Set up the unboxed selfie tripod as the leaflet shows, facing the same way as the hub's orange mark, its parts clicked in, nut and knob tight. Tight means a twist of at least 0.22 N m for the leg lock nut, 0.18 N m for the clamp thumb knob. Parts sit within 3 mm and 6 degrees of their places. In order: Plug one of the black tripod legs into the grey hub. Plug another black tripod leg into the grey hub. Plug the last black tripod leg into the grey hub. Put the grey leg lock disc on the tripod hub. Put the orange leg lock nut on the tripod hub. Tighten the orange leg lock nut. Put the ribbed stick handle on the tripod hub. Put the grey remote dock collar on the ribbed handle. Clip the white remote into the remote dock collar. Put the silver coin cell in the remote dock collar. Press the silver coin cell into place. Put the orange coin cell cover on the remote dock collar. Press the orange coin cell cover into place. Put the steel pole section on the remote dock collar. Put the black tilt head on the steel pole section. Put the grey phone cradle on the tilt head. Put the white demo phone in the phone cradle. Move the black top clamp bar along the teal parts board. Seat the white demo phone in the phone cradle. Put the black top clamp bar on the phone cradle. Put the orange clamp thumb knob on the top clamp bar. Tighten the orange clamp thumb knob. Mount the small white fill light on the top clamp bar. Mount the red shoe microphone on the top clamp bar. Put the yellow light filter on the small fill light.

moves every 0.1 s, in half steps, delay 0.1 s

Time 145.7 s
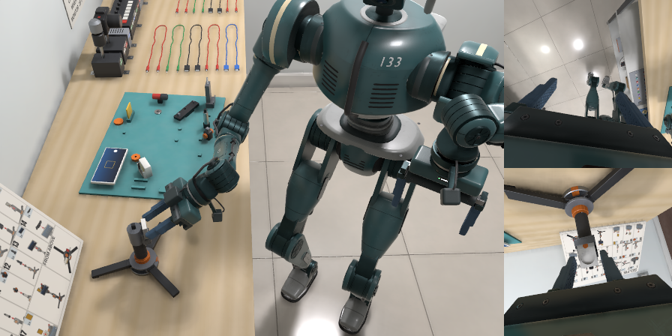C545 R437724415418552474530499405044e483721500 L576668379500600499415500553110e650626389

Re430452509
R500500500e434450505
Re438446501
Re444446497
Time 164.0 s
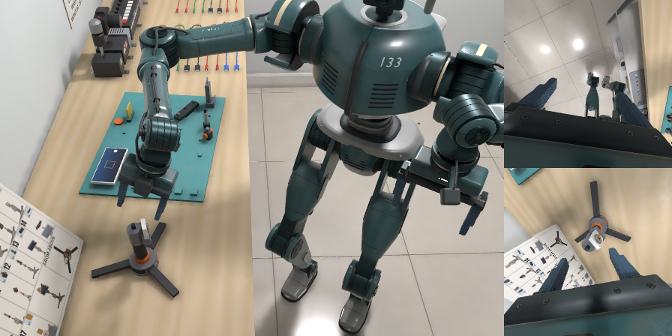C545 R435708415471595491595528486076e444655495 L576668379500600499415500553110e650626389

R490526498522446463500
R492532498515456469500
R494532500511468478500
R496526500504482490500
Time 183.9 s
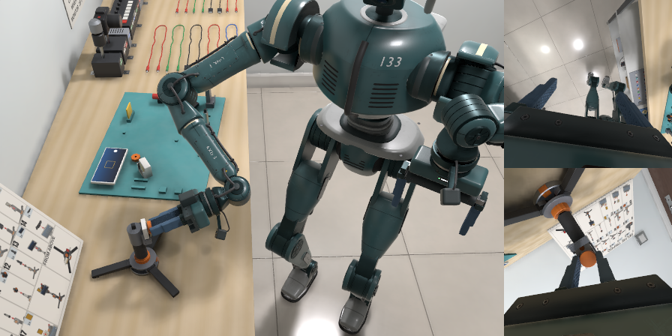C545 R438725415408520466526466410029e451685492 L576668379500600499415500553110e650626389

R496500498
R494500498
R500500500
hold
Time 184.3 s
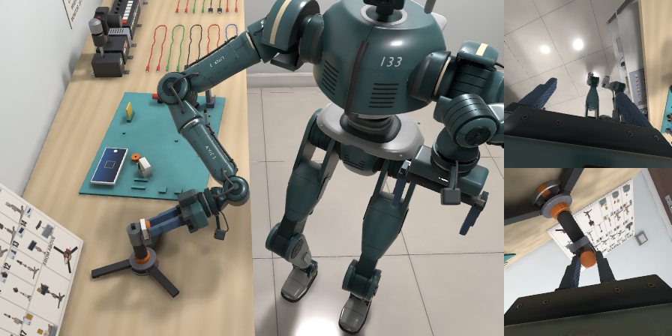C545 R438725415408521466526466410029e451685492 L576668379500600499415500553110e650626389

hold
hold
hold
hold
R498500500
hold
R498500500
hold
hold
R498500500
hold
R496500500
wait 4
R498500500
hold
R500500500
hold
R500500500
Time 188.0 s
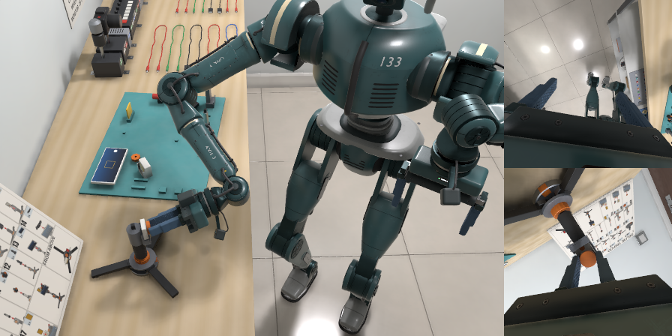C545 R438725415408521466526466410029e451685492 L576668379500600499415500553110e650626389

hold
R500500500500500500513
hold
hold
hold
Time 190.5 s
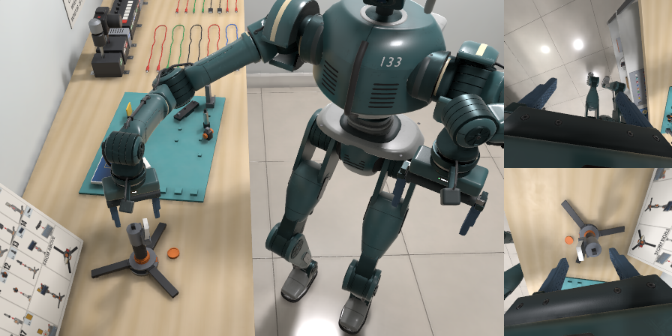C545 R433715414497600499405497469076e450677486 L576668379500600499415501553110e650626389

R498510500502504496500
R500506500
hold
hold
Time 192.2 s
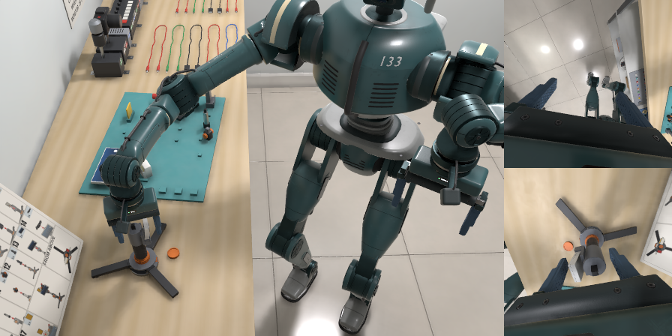C545 R432730414501600501404501472076e452682485 L576668379500600499415500553110e650626389

R500500500500500500460
R500500500500500500460
R500500500500500500460
R502500500500498500460
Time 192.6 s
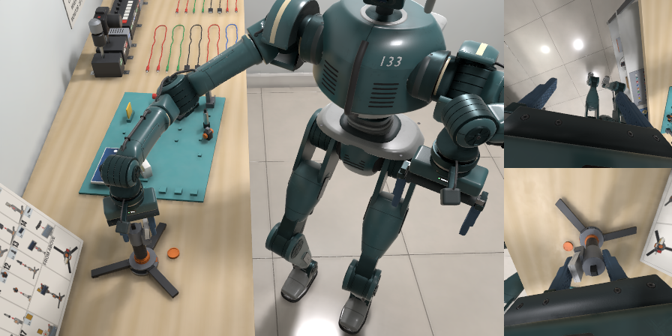C545 R432729414500600500404501472046e452682485 L576668379500600499415500553110e650626389

R502500500500500500460
R502500500500500500460
R502500500500500500460
hold
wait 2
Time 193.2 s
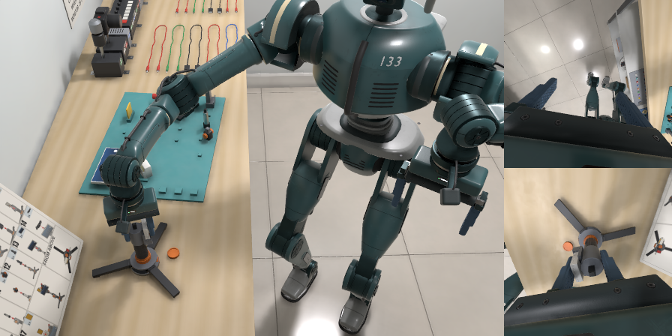C545 R432730414500600500404501472045e452682485 L576668379500600499415501553110e650626389

hold
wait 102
R500500500500500500523
hold
hold
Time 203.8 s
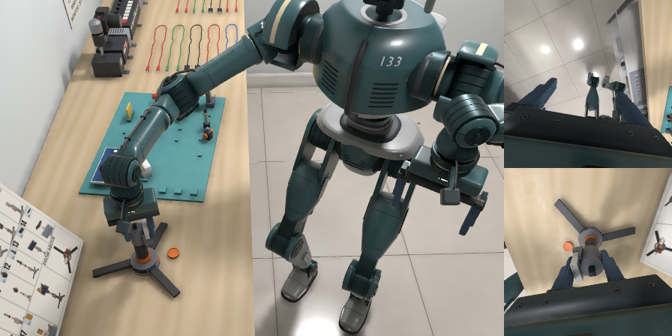C545 R432730414501600500404501472050e452682485 L576668379500600499415500553110e650626389

hold
R500498500
R500490500
R500480500
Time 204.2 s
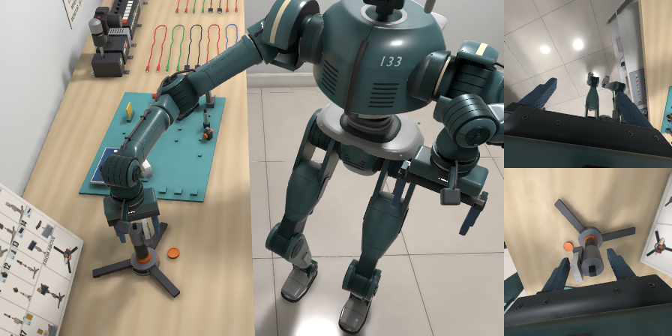C545 R432730414501600500404501472068e452682485 L576668379500600499415500553110e650626389

R498464500
R500446500498500500474
R506428492492498500500
R517420485486494501500
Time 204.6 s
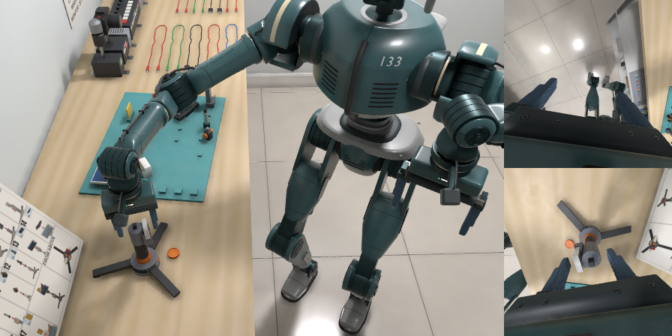C545 R432722414501600500404500472067e451679485 L576668379500600499415500553110e650626389

R539428482474492501500e485490529
R561448485460490498500
R572494499452494492500
R573540515449496486500
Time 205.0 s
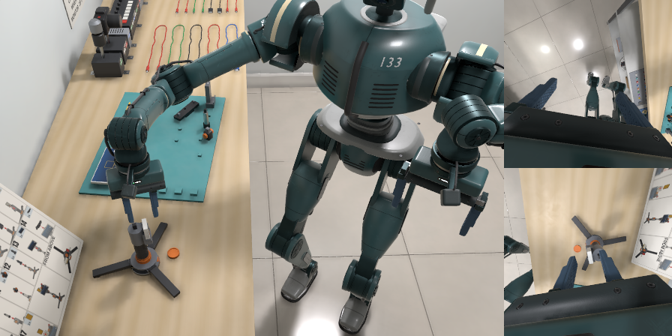C545 R440707410501598481406494467042e448678491 L576668379500600499415500553110e650626389

R555584527453500480500
R533608528457504478500
R507620524463506480500
R491620524469508483500
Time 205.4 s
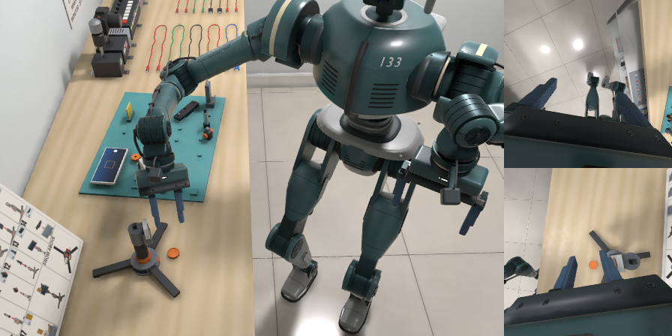C545 R452722415512585449405495469042e450690516 L576668379500600499415500553110e650626389

R483608519477508485500
R481592513482506489500
R488562505488504493500e516518509
R494538504
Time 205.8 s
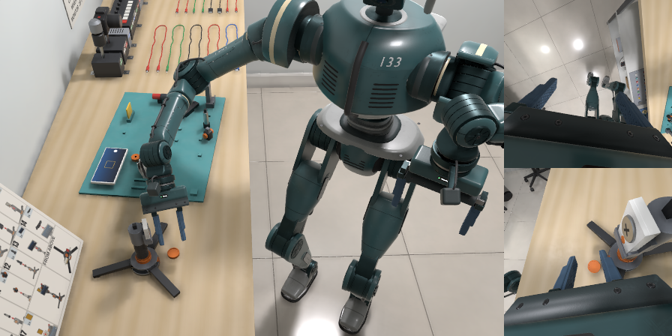C545 R449745418518573433403500474042e457698528 L576668379500600499415500553110e650626389

R500516500
hold
R500500500
hold
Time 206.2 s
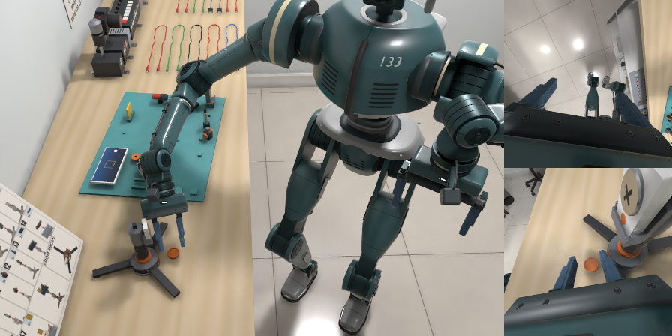C545 R448750419518571432403500475042e458700528 L576668379500600499415500553110e650626389

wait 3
R500502500
R500506500
R500512502
R500512502500498498500
R500512502
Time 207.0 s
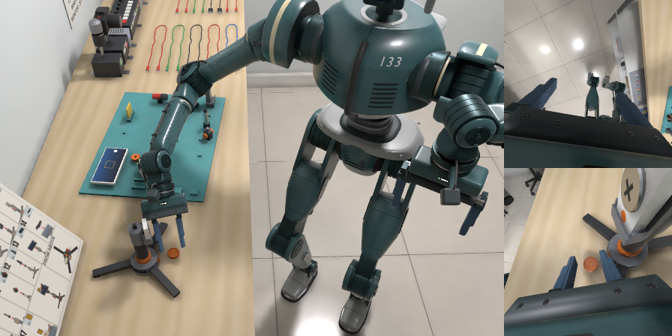C545 R448751419518571432403500475042e458700528 L576668379500600499415500553110e650626389

R498512502
R500512502
R500510500
R500512500
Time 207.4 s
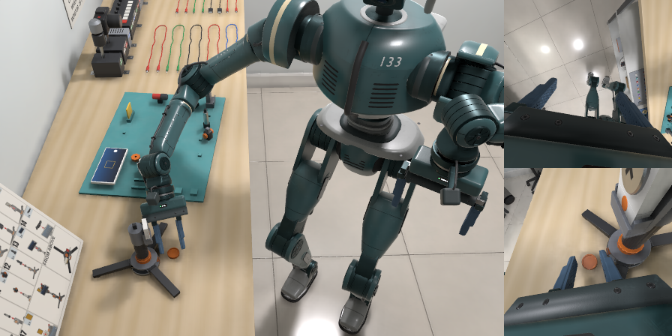C545 R448754419519571432403501474042e459701527 L576668379500600499415500553110e650626389

R500512500
R502512500
R502512500
R500512500
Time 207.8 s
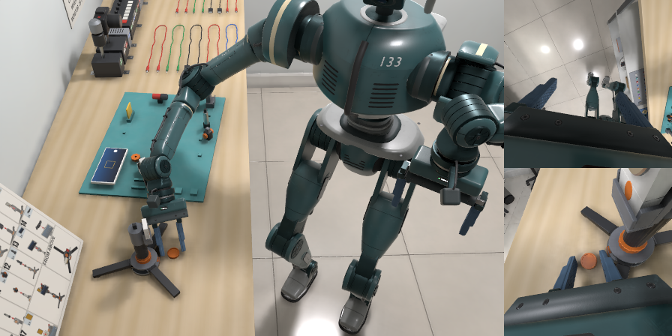C545 R448756419519571432403501474042e459702527 L576668379500600499415500553110e650626389

R500500500
hold
hold
hold
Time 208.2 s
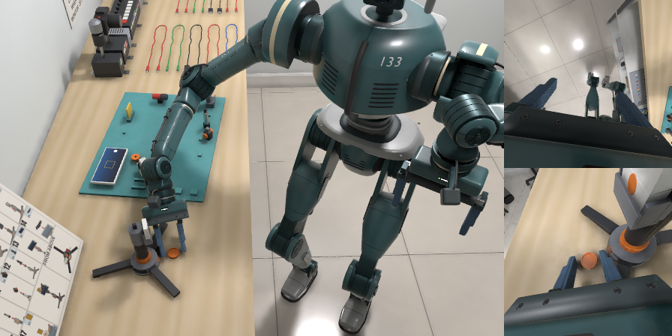C545 R448756419519571432403501474042e460702527 L576668379500600499415500553110e650626389

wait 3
R498498500
R498496502500502502460
R498496502500502502460
R500500500500500500460
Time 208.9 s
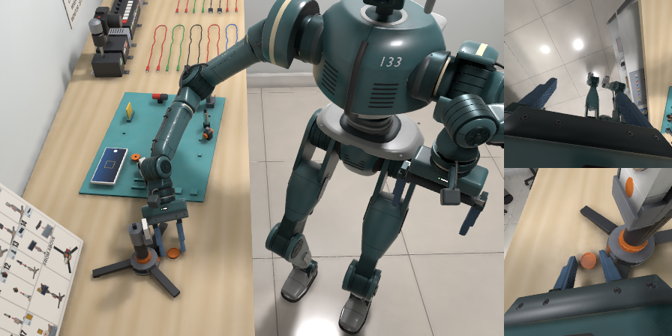C545 R447756419518571432403500475037e459702527 L576668379500600499415500553110e650626389

R500500498498500500468
hold
R500500500500500500500
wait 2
R500492500
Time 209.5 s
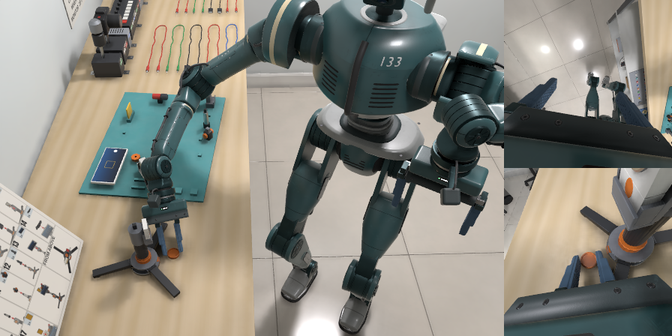C545 R447756419518571432403500475029e460702527 L576668379500600499415500553110e650626389

R500478502
R498454508502496502500
R495432518502488502500
R490412538504480502500
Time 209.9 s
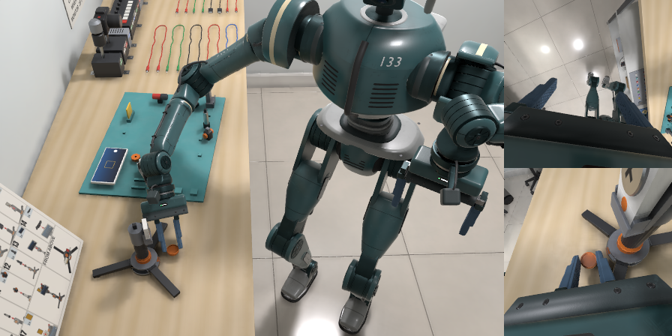C545 R447751420518571432403500474029e458700529 L576668379500600499415500553110e650626389

R491402558504472500500
R495402576504466500500
R496410594506462502500
R497426610504462500500
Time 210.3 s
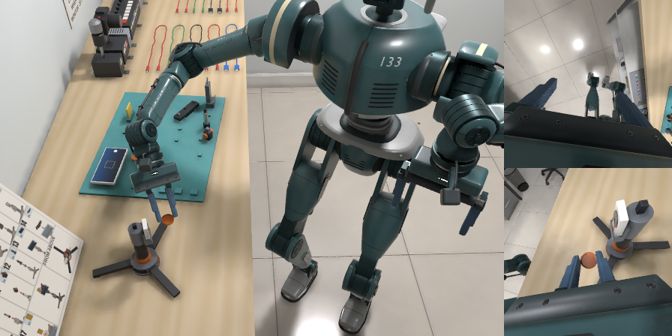C545 R446729434531574440411499454029e452682540 L576668379500600499415500553110e650626389

R499440620504462498500
R501460616502464498500
R501476602500468498500e497336524 Le500500500
R498488598500470498500
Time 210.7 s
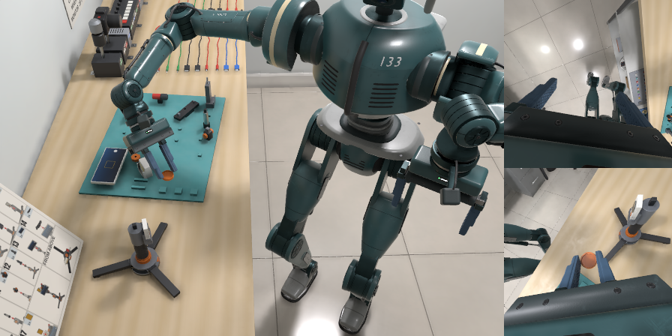C545 R445718455543575450424500435029e451663550 L576668379500600499415500553110e650626389

R483498615500470498500
R478514629500466496500
R470528631498466496500
R464542625498468496500
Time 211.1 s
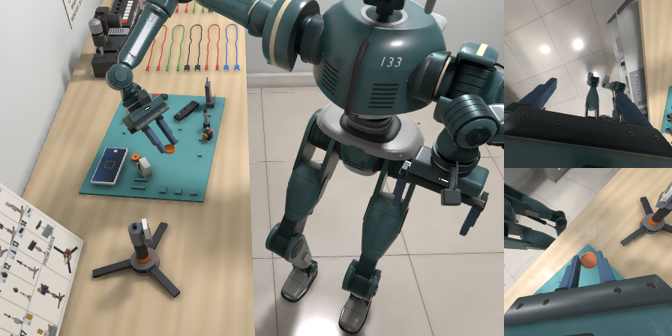C545 R443718479554575461441501419029e452639551 L576668379500600499415500553110e650626389

R455556616498468496500
R449566608498470496500
R446572596498474496500
R448574578500478496500
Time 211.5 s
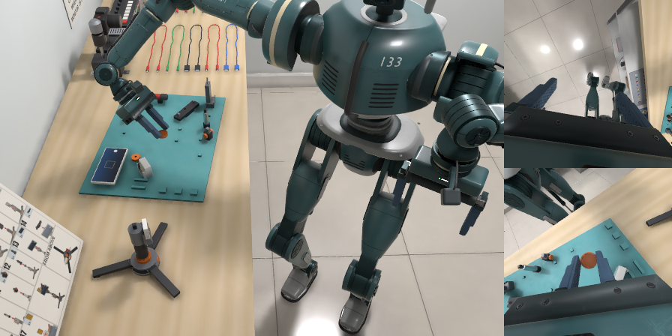C545 R432730506565572474463500407029e451653552 L576668379500600499415500553110e650626389

R461572556500484496500
R478562533500490498500
R491542516
R498524504502498500500
